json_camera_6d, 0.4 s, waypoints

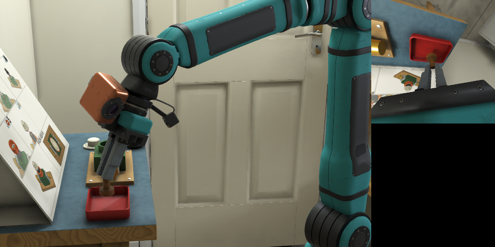R -148 89 1018, -37 93 4, 55 25 -80, 11. Camera 1344, 0 -95 -30
{"arm": {"position": [-0.148, 0.089, 1.018], "rotation": [0.751, 0.269, 0.603, 0.550, 0.251, -0.797], "gripper": 0.011}}

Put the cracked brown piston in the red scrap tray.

{"arm": {"position": [-0.148, 0.098, 1.021], "rotation": [0.751, 0.269, 0.603, 0.551, 0.248, -0.797], "gripper": 0.000}}
